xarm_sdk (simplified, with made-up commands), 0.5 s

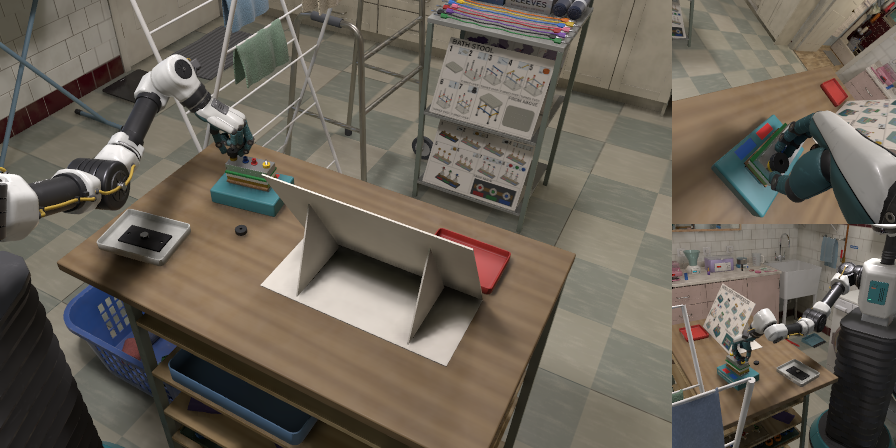R 618 -380 131, 0 0 -100, 8 -100 0, 26, tips 15 26 124, 24 66 125, 7 67 125, -10 40 66, -22 39 59. Base. Camera -614 -804 993, 75 11 -65, 14 -99 -1
arm.set_servo_cartesian([618.2, -379.5, 130.6, -179.8, 0.1, 4.4])
arm.set_gripper_position(228)
arm.move_thumb(15.0, 26.0, 124.1)
arm.move_index(23.7, 66.5, 125.3)
arm.move_middle(6.5, 67.0, 124.9)
arm.move_ring(-9.6, 40.4, 65.7)
arm.move_little(-21.5, 39.0, 59.4)
base.move(0.0, 0.0, 0.0)

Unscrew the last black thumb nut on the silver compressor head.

arm.set_servo_cartesian([617.4, -379.6, 130.5, -179.7, 0.0, 31.7])
arm.set_gripper_position(49)
arm.move_thumb(16.1, 39.8, 121.0)
arm.move_index(22.7, 58.8, 123.1)
arm.move_middle(6.4, 60.4, 122.7)
arm.move_ring(-9.5, 40.4, 62.7)
arm.move_little(-20.5, 39.0, 57.4)
base.move(-0.1, 0.0, 0.0)
